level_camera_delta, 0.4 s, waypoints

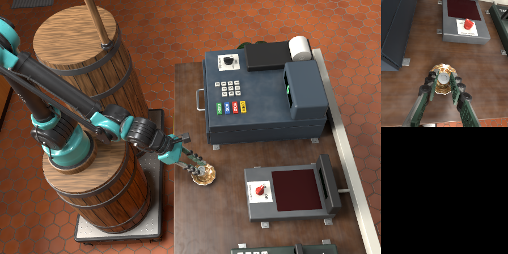R -76 1089 537, 62 77 -11, -16 0 -99, 26. Camera 1156, -8 84 54, 100 10 0

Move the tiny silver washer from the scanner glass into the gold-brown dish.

R500503500500500500490
